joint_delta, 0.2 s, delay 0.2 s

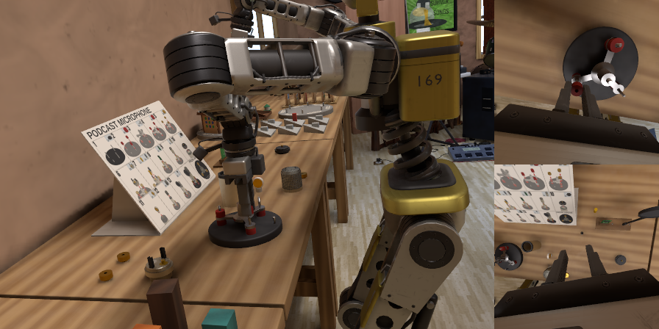R joints 124 68 -98 104 -79 91 -158, 448 -317 1149, 32 9 -94, 28 -96 0, 35. L joints 104 46 -121 133 -98 68 -94, 307 160 897, 0 0 -100, 0 -100 0, 20. Torso joints 420. Base. Camera 29 1023 1256, 28 -92 -28, -96 -26 -13

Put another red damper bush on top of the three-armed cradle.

L476492489489470487508490 B500500500
